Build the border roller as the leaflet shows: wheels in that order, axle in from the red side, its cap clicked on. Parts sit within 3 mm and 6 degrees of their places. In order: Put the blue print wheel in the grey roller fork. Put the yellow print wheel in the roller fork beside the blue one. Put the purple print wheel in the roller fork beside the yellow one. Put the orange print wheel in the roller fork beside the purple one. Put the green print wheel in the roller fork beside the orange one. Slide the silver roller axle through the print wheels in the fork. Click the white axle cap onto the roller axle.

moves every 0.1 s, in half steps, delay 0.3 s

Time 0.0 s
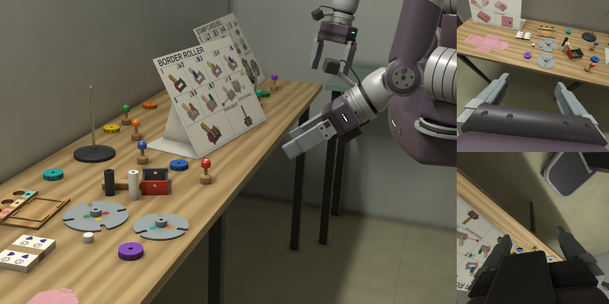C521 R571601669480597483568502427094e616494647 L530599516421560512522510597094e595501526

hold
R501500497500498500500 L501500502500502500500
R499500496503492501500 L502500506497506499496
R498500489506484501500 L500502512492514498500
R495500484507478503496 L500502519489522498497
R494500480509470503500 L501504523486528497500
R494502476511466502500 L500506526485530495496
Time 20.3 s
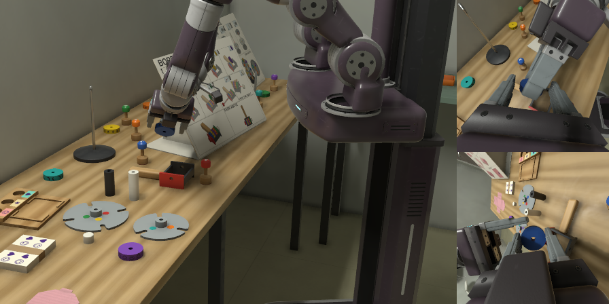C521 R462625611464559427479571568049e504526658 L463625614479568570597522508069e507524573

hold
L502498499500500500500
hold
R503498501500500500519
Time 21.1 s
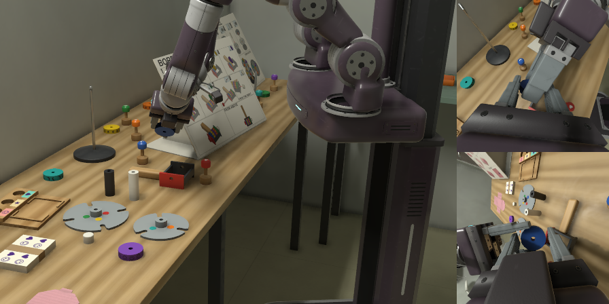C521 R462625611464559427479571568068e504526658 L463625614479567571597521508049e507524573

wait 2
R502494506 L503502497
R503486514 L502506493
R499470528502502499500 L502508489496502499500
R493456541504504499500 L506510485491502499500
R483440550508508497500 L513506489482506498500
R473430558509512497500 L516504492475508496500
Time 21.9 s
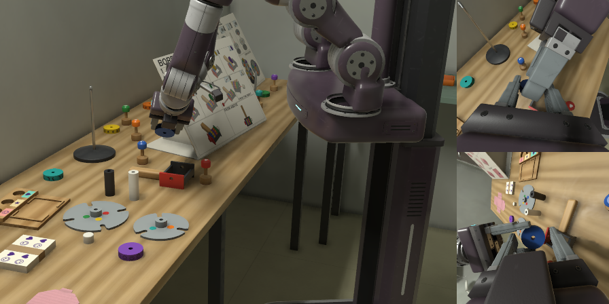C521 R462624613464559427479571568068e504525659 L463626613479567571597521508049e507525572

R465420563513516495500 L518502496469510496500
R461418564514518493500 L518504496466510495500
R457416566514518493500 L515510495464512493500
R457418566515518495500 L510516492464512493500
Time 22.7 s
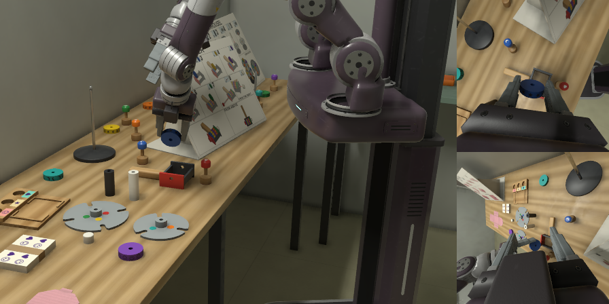C521 R450594639456572446498559581068e524502669 L468630610492591541598514488049e510520582

R447470586515520495500 L506522494466512495500
R443484594515518495500 L506520492469510496500
R442494596515518495500 L504514492476506498500
R442500596515518495500 L504508494482504498500
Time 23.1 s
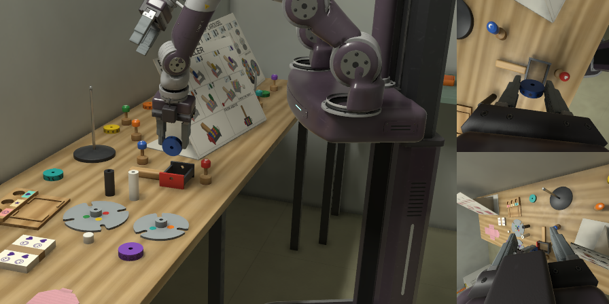C521 R440581654453579460512550586068e525500672 L469636608497599517597506478049e509522590

R442500596515518495500
R443502594515518495500 L504500499496502499500
R449514585516520497500 L504500499
R458530574516520497500
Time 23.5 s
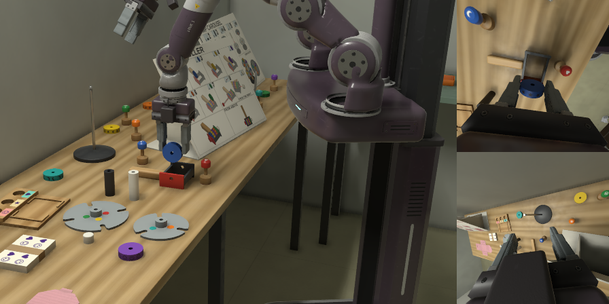C521 R428581675454585474525540588068e516506678 L469639607500600501596500473049e508525594

R472556554517518494500
R486578532517518494500
R493596517516518497500
R499604511516518497500
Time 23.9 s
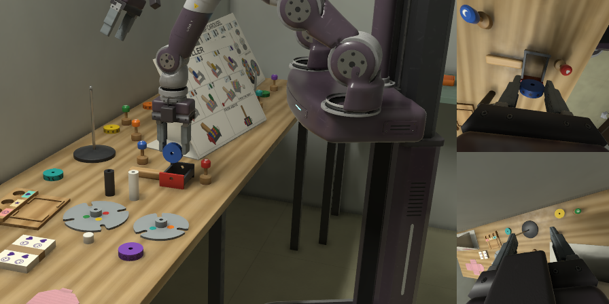C521 R418585692455589490539530587068e506515682 L469639607500600500596500472049e508525594

R501608510515518495500
R501608510515518495500
R501608508515518495500
R502608506515518495500
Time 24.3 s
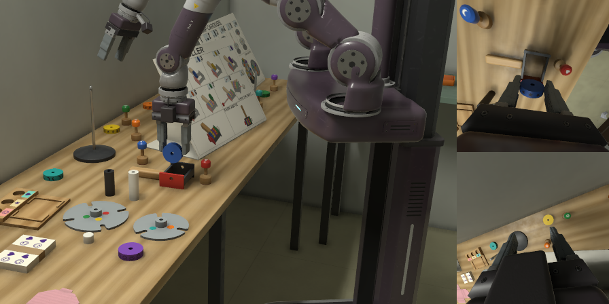C521 R416603696458591503549520585068e501521681 L469639607500600500596500472049e508525594

R503604508515518495500
R503596508515516495500
R502576506512512498500
R501552504508508499500
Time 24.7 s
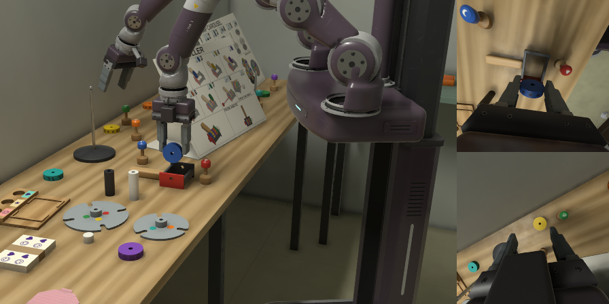C521 R416629699465592519562507578068e490538679 L469639607500600500596500472049e508525594

R502526499
R502510499503502501500
hold
hold
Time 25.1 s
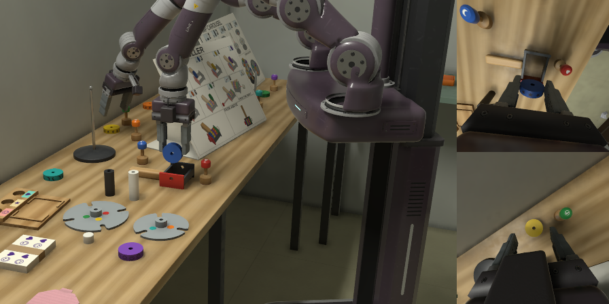C521 R415644701469591528568500573068e486548677 L469639607500600500596500472049e508525594

hold
hold
R503498497
R502496495 L503498497
hold
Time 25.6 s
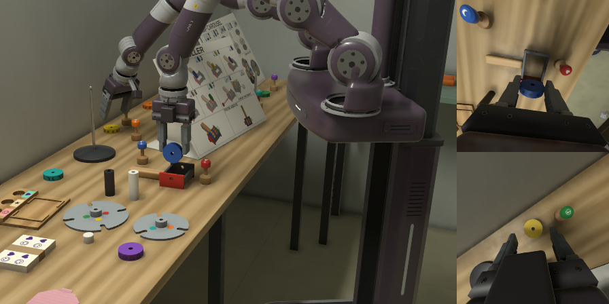C521 R415645701469590529569500573068e486548677 L469639607500600500596500472049e508525594

L501498497
hold
hold
R499512504 L503506497
R496528508499500498500 L503514497
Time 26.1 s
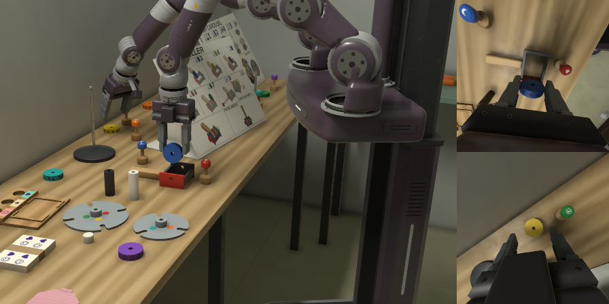C521 R415644700469590529569500573068e486548677 L469639607500600500596500472049e508525594

R489544512 L501526497498498501500
R486552515 L501536497
R489542512 L501542497
R494524508 L502542495
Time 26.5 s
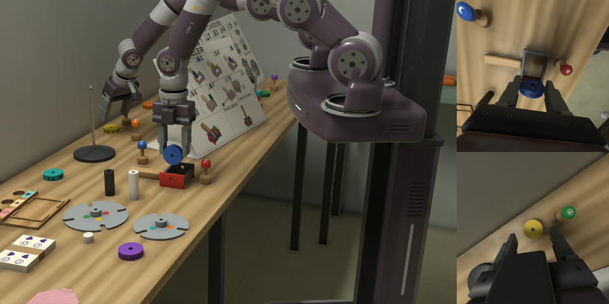C521 R414648702470591529569500573068e484554678 L469641607500600500596500473049e507527594

R499510503 L502532495
R502502499501500502477 L501522496
R502498499 L501512496
L501506497
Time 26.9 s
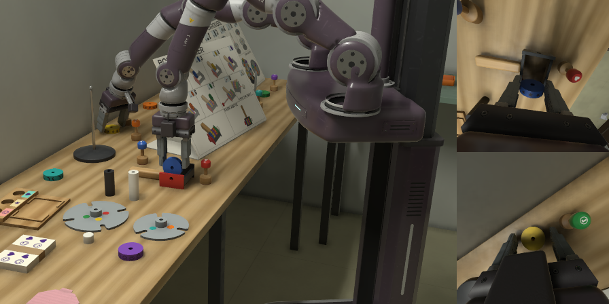C521 R412657704470591529569500573068e483562679 L469650606500600499596499473049e503533595

L501502497
L502500499500500500510
L502498499500500500509
R502496499
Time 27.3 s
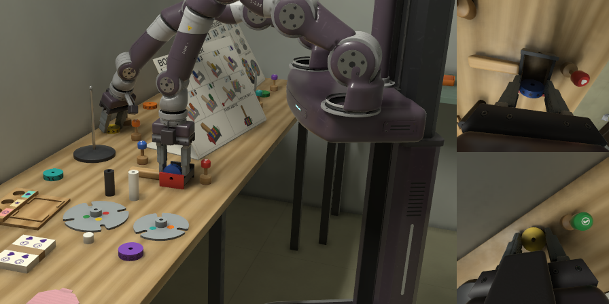C521 R412657704469591529569500573049e483562679 L469653606500600499596500473049e502535595

R502488499
R501476497
R501454496498498501500
R502430495496496501500
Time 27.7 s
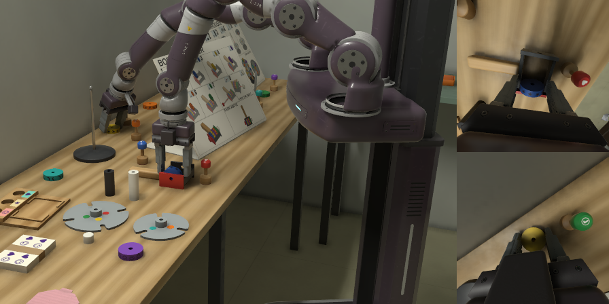C521 R412657704470591529569500573049e483561679 L469653606500600499596500473058e502535595

R502408493493492504500 L503494497
R503396490491490505500 L503486497501500502504
R502386489489488506500 L502470499503500501500
R502384489487486505500 L502454499504498501507
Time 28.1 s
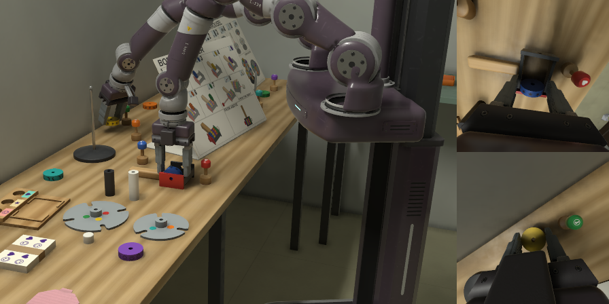C521 R412648704468591527567501574049e485554680 L469653606500600499596500473058e502535595

R502382489487486505500 L504446499511496501500
R502382489487486506500 L506444500520494502500
R502382487487484506500 L506448500530490502500
R504384486487484506500 L506454500534488501500
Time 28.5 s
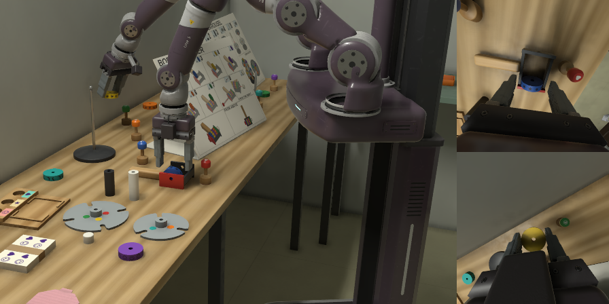C521 R412626702462591518560510579049e491536681 L469647606499600501596501474065e505530594

R503382484487484506500 L507456502537488502500
R506388481487484506500 L509456501539488502504
R517406469487486506500 L507454502539486502500
R530428452486486507500 L506454500539486502500
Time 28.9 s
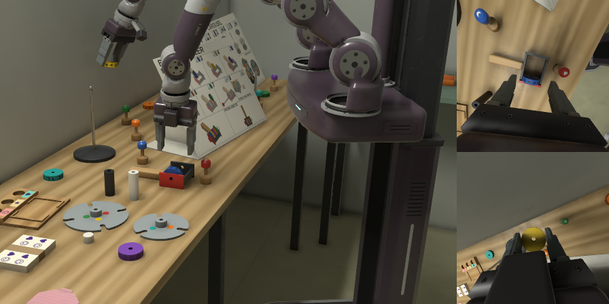C521 R413599699456590504550520584049e501520682 L470636606497597522598507482065e510520584

R545456429487484506500 L508456497539488503500
R559478414487484506500 L509458497539488503500
R567490405487484506500 L514462493537488502500
R568494403487484505500 L516466490534488501500
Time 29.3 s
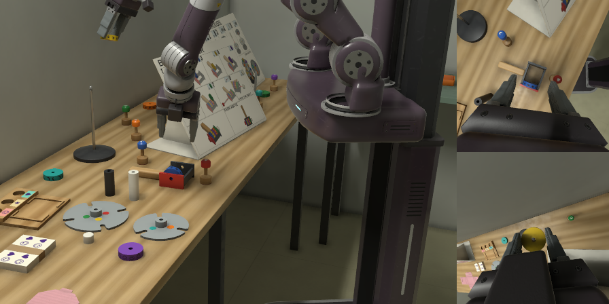C521 R417582692452587491539530587049e511511680 L471626606492588547599512494065e513516575

R569494400487484505500 L515474488528490501500
R570496402487484505500 L512482492520494502500
R570500402487484505500 L509490495511496501500
R567506407487484506500e539480478 L506496498506498500500
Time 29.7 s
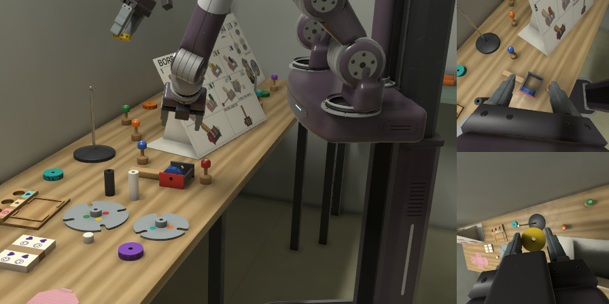C521 R429580674450584480529538588049e520504675 L474619605486574565599514505069e515515569

R563524413487484506500e525488481
R559542418487484505500e507498485
R554562424487484505500e488512485
R552574431487484505500e473520484
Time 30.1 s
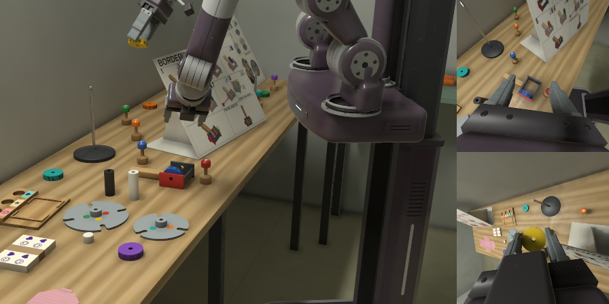C521 R443581654449579467517547587049e530498670 L475617603484568572599514509069e515516566

R552580436487484506500e467534484 Le498502501
R552582436487484506500
R552582436487486506500
R550580436487486506500
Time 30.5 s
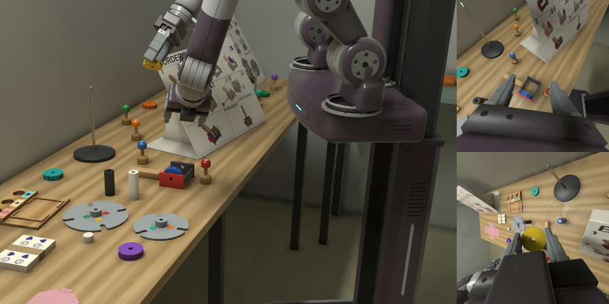C521 R454595636450573453504556583049e527502666 L475617603484567572599514510069e515516565

R550580436487486506500
R545574440488486508500
R539560453491488505500
R529542469493492504500
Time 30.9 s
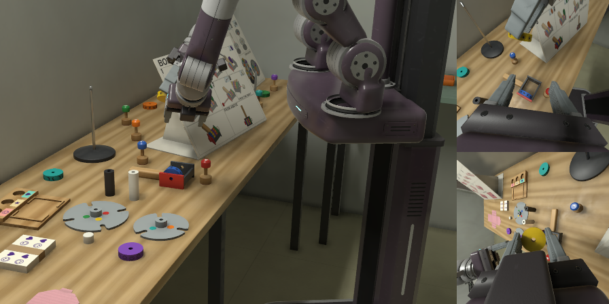C521 R463610624452567443494562578049e521510662 L475617603484567572599514510069e515516566

R519522483
R510510492498498501500
R503502497
hold
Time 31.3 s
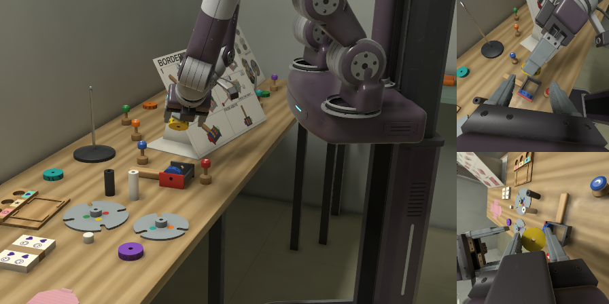C521 R471624613454560435485567573049e513523655 L475617603484567572599514510069e515516566

hold
hold
hold
R503498501
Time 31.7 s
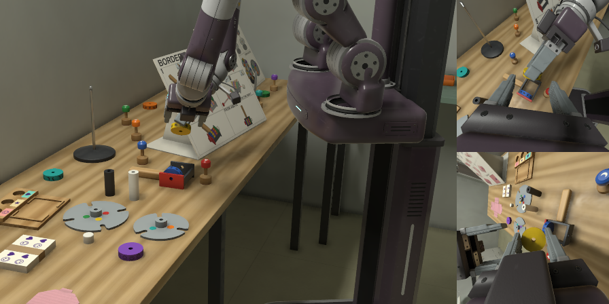C521 R471624613455560434485567572049e513523655 L475617603484567572599514510069e515516565

R503500503 L501498502
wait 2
L503498501
hold
L503500501
L501504510
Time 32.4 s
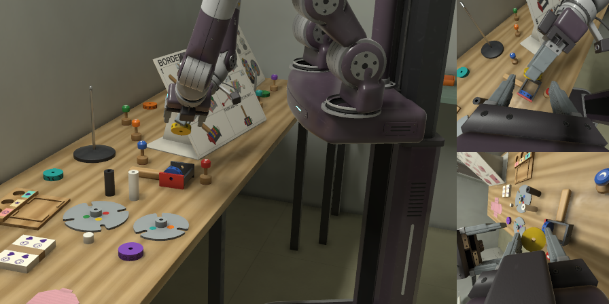C521 R471625613455560434485567572049e513523655 L475617604484567572599514510069e515516566

L500510519501502502500
L498516532503502503500
L497522541505502502500
L495524540
L495522534
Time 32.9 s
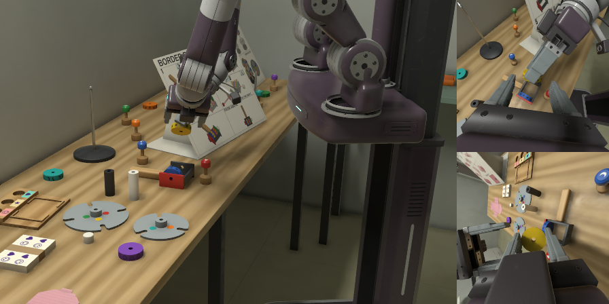C521 R471625613455560434485567572049e513523655 L475619608484566573599515509069e513518568

L497516522
L499508511
L501502504
hold
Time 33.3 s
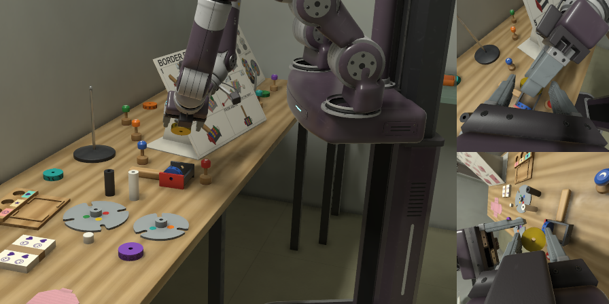C521 R471625613455560434485567572049e513523655 L474624614484565574599515508069e509521571

hold
R500498500 L503498501501500502476
hold
hold
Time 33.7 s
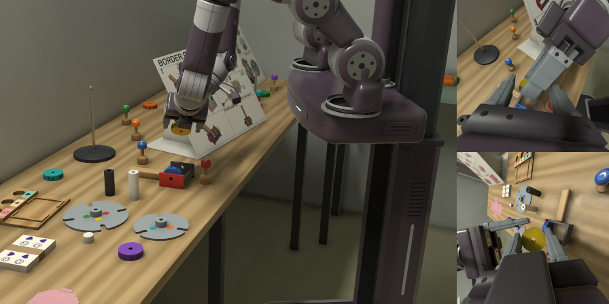C521 R471625613455560434485567572049e513523655 L473625615484565574599515508069e509523572

hold
R500498500498500501519
hold
hold
hold
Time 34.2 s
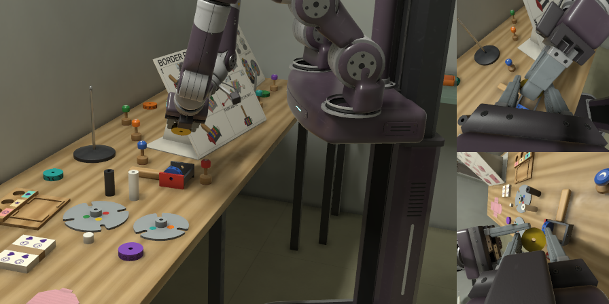C521 R471625613455560434485567572049e513523655 L473625615483565574598516509049e509523572

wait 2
R503498501
R504494505 L501502497
R503486509 L502506493
R498476520 L501506489496502499500
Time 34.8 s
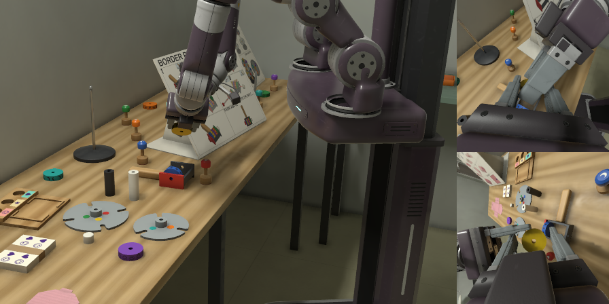C521 R471625613455560434485568572068e512523656 L473625615483565574598515508049e509523572

R493466530 L498500488491504499500
R481452538 L497488491482506498500
R470442542 L496476495474508498500
R459434546 L496466499468510498500
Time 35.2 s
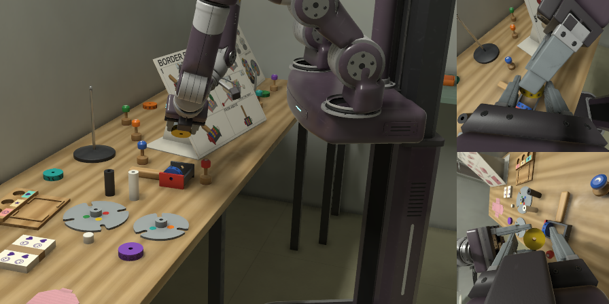C521 R471620617455560434485568572068e515520659 L473626613485567573599515507049e508523572

R449430547 L496464501465512497500
R444428547 L496478499463512498500
R444428547 L497498497463512498500
R451436542 L498522494463512498500
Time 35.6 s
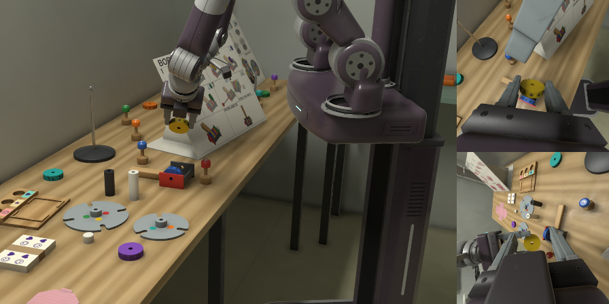C521 R464609625455560434485568572068e518513665 L472621613489579560599514498049e513517575

R456442538 L497542492461512498500
R469458528499500503500 L499552492461510498500
R482472517 L502552493463510498500
R492486507 L502550493465512497500
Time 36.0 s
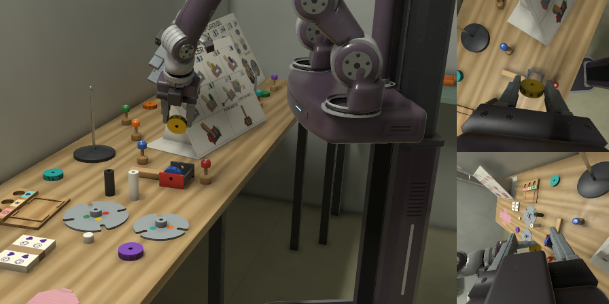C521 R452593636455560434485568572068e522506671 L471624612496594534598510485049e515515584

L502546493466512499500
L502538493472508499500
L502526495481504500500
L502514495490502501500
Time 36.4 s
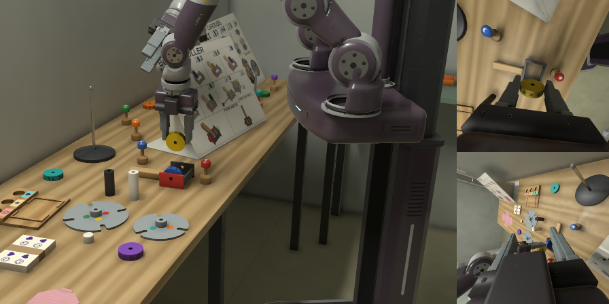C521 R449590639455560434484568572068e522505672 L471634611499599512597503476049e512520590

L503504497496502499500
hold
hold
hold
